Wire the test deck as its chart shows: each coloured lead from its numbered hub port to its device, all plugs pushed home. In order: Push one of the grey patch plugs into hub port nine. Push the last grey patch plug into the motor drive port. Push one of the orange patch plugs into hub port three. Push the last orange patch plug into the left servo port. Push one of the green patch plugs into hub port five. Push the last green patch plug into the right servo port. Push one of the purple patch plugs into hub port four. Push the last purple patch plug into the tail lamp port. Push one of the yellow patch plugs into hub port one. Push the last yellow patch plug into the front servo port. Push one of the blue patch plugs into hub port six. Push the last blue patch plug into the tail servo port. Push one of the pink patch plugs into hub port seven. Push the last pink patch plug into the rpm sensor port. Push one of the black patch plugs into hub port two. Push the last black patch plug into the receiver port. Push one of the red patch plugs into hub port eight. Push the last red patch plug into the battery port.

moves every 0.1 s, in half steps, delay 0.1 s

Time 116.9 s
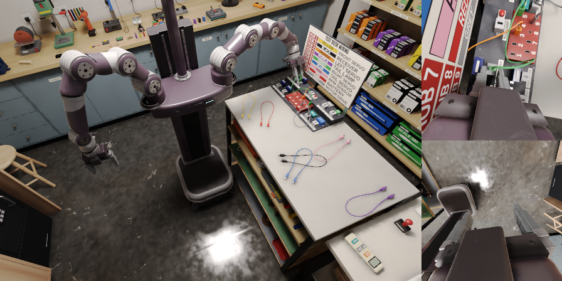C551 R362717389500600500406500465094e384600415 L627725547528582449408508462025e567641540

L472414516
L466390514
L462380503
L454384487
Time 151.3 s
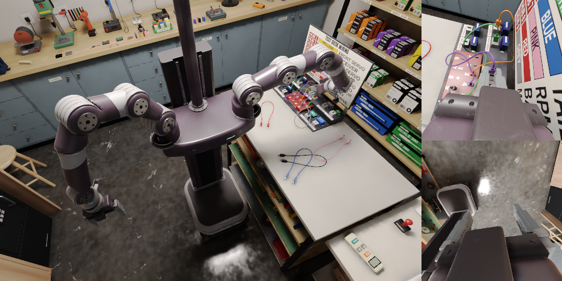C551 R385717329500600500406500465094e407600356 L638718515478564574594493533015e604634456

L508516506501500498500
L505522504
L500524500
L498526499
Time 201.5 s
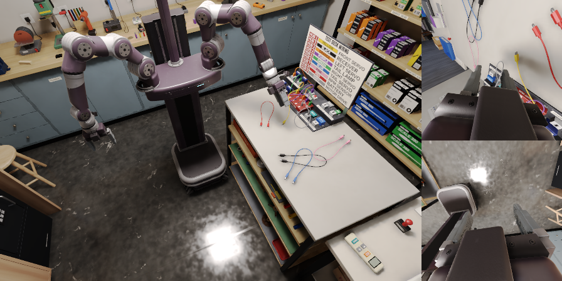C551 R349718423500600500407500464094e371600450 L587709470543571444487566574046e528610515

L506512502495558458500
L504512501496558456500
L503514502496556456500
L505516504497556455500
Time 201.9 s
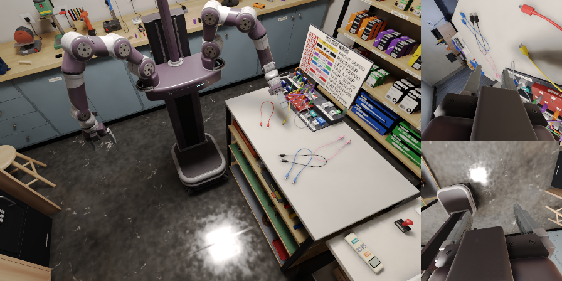C551 R349718423500600500407500464094e371599449 L588712470534557425539563566046e537619519

L503516502499556456500
L504518501501556456500
L504518501504556455500
L503520502506558456500
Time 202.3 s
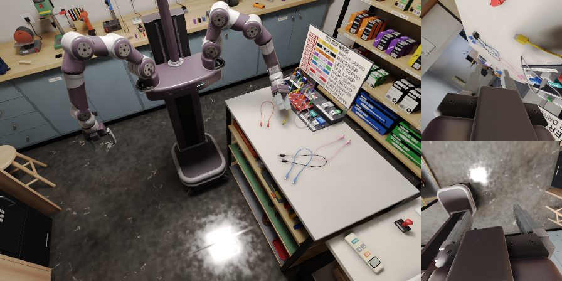C551 R349718423500600500407500464094e371599449 L589716470517549415581543540046e544629523

L505522504509558459500
L505526504514558463500
L503530502517560468500
L504534501518560473500
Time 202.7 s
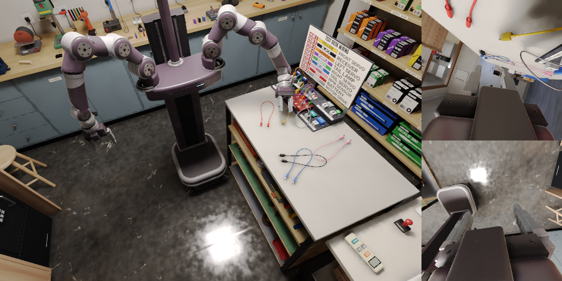C551 R349718423500600500407500464094e371599449 L590721470494554416599512501046e551637522

L506540502517556481500
L505546504515546487500
L500544503510528493500
L499536502504510498500
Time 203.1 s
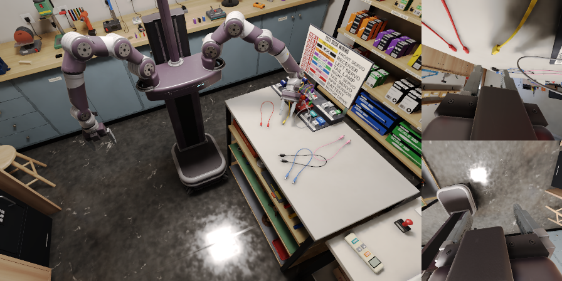C551 R349718423500600500407500464094e371599449 L591730471471567431592500461046e558646518

L499522502
hold
hold
L500498500500500500481
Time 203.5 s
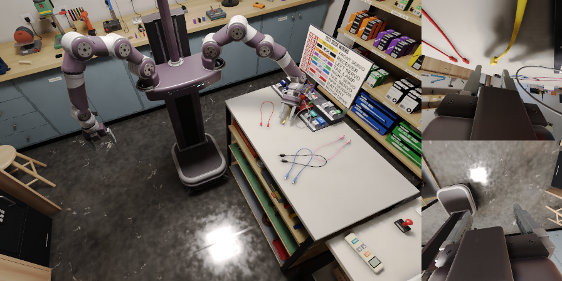C551 R350718423500600500407500464094e371599449 L592736471468568434590500457046e560651517

L502500501
L503504500500502500500
L503508500
L502510501
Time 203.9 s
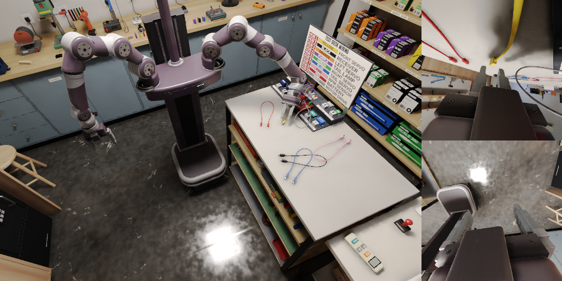C551 R349718423500600500407500464094e371599449 L592736471468568434590500456027e560652517

L499510502
L499510502
L499510502
L499510502
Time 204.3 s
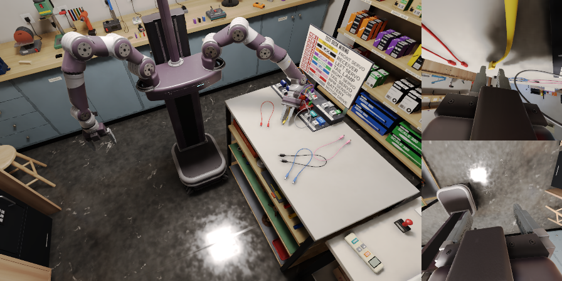C551 R350718423500600500407500464094e371599449 L592739470467568435590500456027e561654516

L500510500
L500510500
L499510502
L499508502
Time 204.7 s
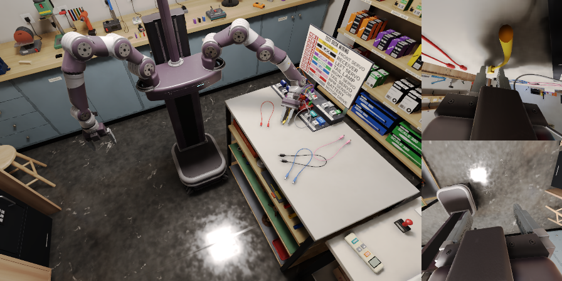C551 R349718423500600500407500464094e371599449 L592742470467568435590500456027e561656516

L499498502
hold
hold
hold
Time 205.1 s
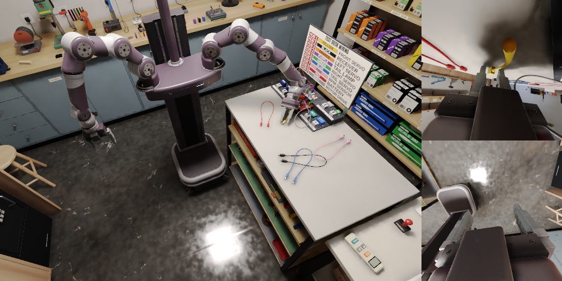C551 R349718423500600500407500464094e371599449 L592742470468568434590500456027e561656516

hold
hold
L500498503500500500473
hold
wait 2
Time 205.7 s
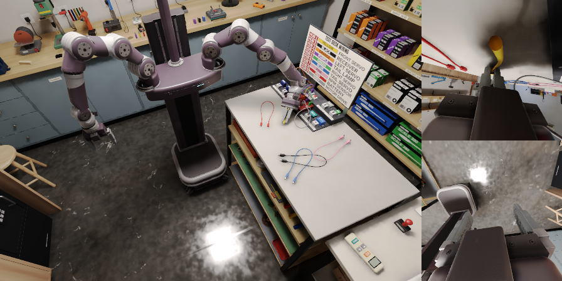C551 R349718423500600500407500464094e371599449 L592742471467568435590500456008e561656516

hold
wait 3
L500494500
L500474500
L499448502499496502500
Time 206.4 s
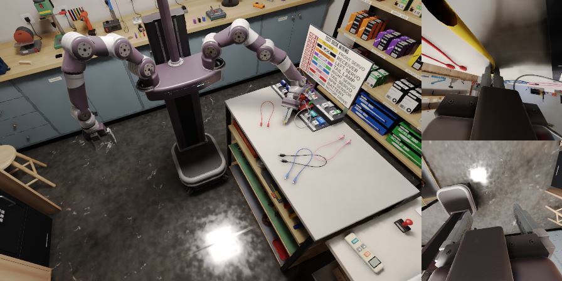C551 R350718423500600500407500464094e371599449 L592741470468568435590500456008e561656516

L499422502497480513500
L499406502495462526500
L499406502492450534500
L499412504491446538500
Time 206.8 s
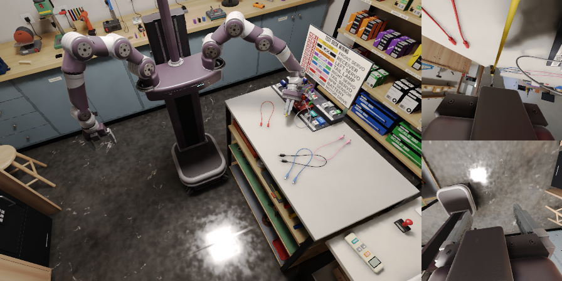C551 R349718423500600500407500464094e371599449 L592724470474563427596510475008e558643518

L501422508489446540500
L501428511488446541500
L502434517487446543500
L503442522487448543500
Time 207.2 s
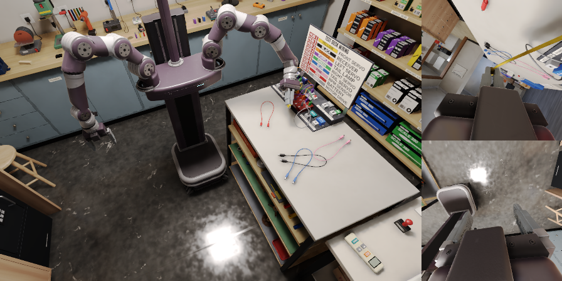C551 R349718423500600500407500464094e371599449 L592708472491551414592538512008e552630524

L504448528486446545500
L504454534486448545500
L505460539486448545500
L505468542484450543500
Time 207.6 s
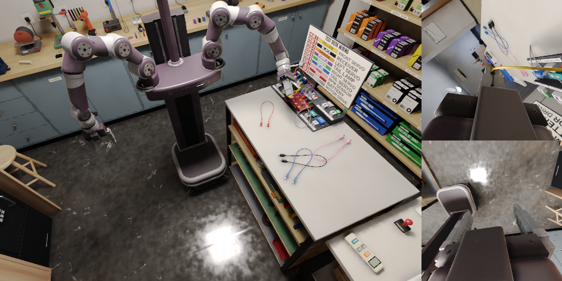C551 R349718423500600500407500464094e371599449 L593697479512541410564567539008e546620529

L506474545481450544500
L505480546481450544500
L506484548481450544500
L506486548479450544500
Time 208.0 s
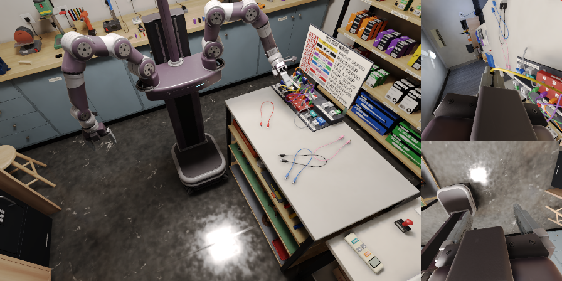C551 R349718423500600500407500464094e371599449 L594692489534536413521587544008e540614534

L506490548477450543500
L506492548477448543500
L505494549475448542500
L505496549475448539500
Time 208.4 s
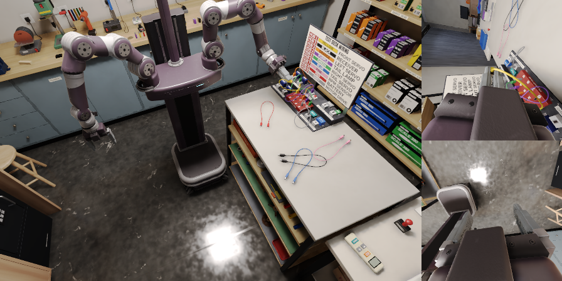C551 R349718424500600500407500464094e371599449 L595690499554535424477594527008e535609537

L506496548475450539500
L506498548473450538500
L507500550472448536500
Re502500501 L508502552472446536500e490476500
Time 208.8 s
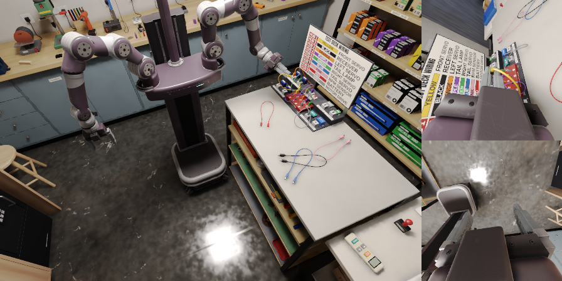C551 R349718423500600500407500464094e371599449 L595690510570538440448585492008e531605538

L507502550472446534500
Re502500501 L507504550470446532500e497476498
Re503500502 L505506552471446531500e502476497
L507506553470444530500
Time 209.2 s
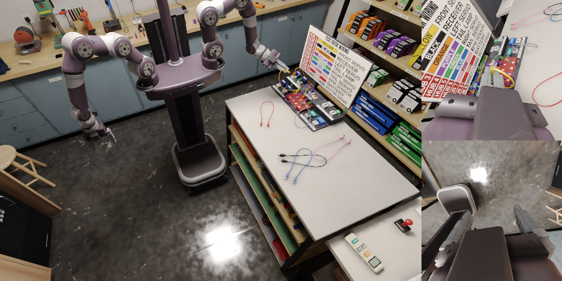C551 R349718424500600500407500464094e371600450 L596690521580545461440564451008e529600537

L507508553469442527500
L507510556470442525500
L506514558472442524500
L506518558473442522500
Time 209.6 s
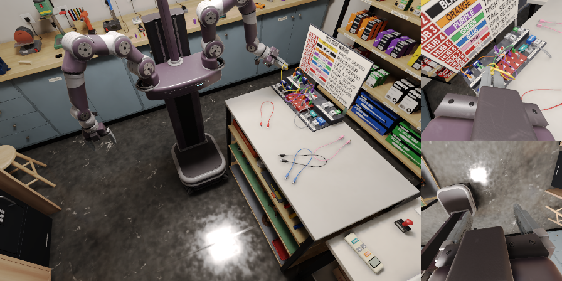C551 R349718423500600500407500464094e371600450 L597692533582555484459537417008e528596537

L508526559471440521500
L507534556474440518500
L506546548476440514500
L504560541478442516500
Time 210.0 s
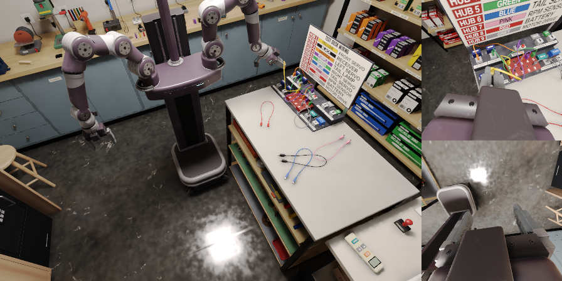C551 R349718424500600500407500464094e371600450 L598699545576565506497513401008e531596536

L502574527480446513500
L501586516483450509500
L501590506491470505500
L500584500498490503500
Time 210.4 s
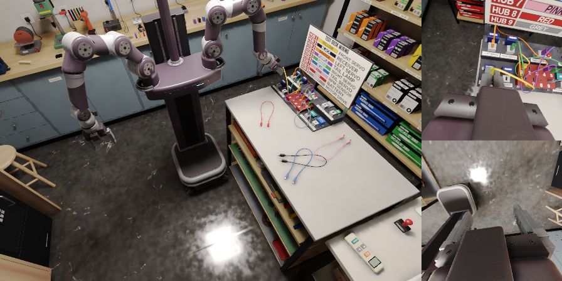C551 R349718424500600500407500464094e371600450 L598715551565572523534500406008e541606534

L500566500
L498542499
L500520497
hold
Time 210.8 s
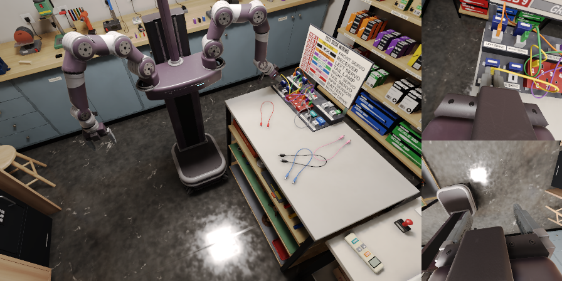C551 R349718424500600500407500464094e371600450 L598728551564573524536499407008e549618535

hold
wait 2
L500504500
L500512500
L500518500
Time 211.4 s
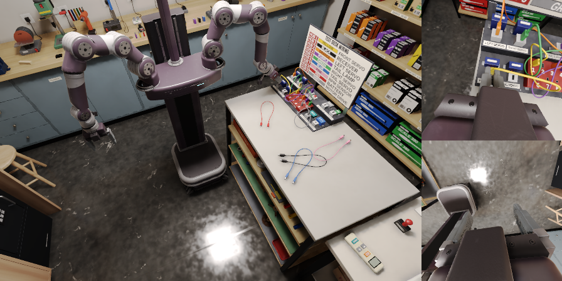C551 R349718424500600500407500464094e371600450 L598728551564573524536500407008e549619534

L500522500
L500524500
L500522500
L497518500
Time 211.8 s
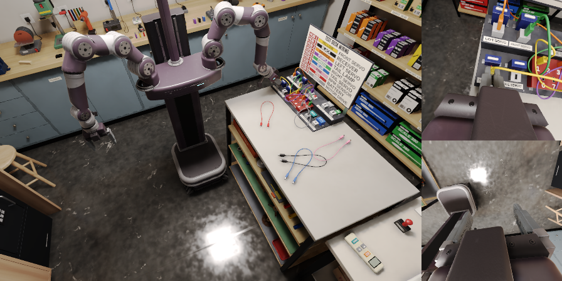C551 R349718424500600500407500464094e371600450 L598733551564573524536500407008e551623535

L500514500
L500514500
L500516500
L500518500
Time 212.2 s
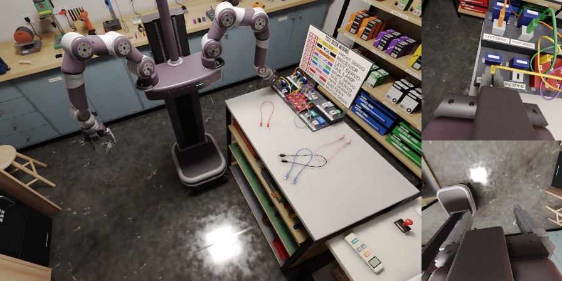C551 R349718423500600500407500464094e371600450 L598735551565572525536500407008e552626535

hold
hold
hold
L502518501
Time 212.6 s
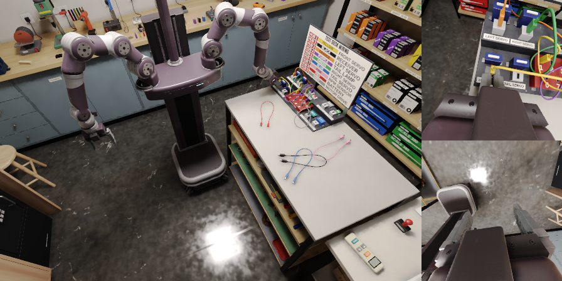C551 R349718423500600500407500464094e371600450 L598735550565572525536500407008e552626534

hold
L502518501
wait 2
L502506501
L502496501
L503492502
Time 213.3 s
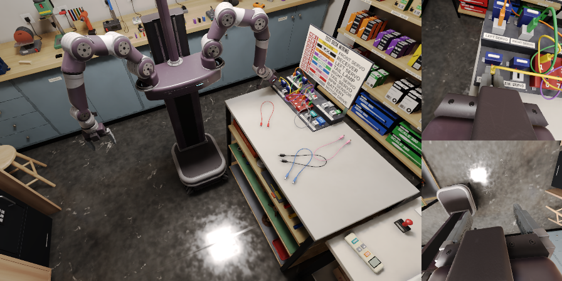C551 R349718423500600500407500464094e371600450 L598735550565572524536500407008e552626535

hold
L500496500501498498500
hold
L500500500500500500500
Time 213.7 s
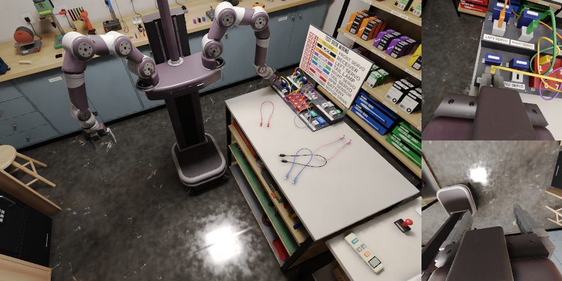C551 R349717424500600500407500464094e371600450 L598735551564573525536500407008e552625535

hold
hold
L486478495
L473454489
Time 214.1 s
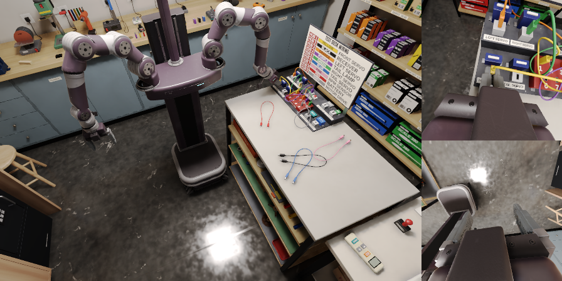C551 R349717424500600500407500464094e371600450 L598735551564573525536500407008e552625535

L459432478
L451420465499498502500
L458424443491492505500
L473438421480484513500
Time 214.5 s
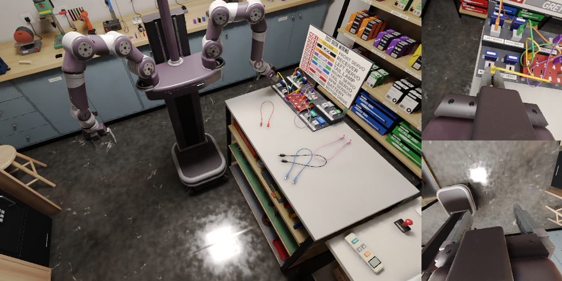C551 R349718424500600500407500464094e371600450 L590721546564573524537499407008e544611530

L487460412470476520500
L498472408463472522500
L503482411456470524500
L503486414453468525500
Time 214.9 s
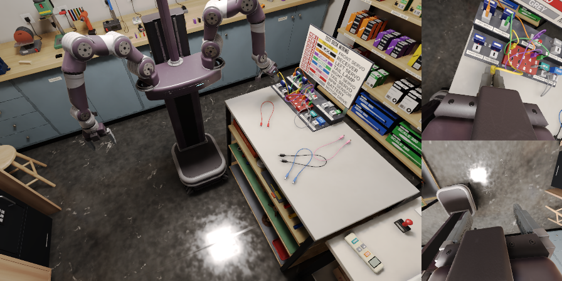C551 R349718423500600500407500464094e371600450 L587712530554582520549489414008e537597520

L507490419453468525500
L509492423455468526500
L509492426456468524500
L511494427454468523500
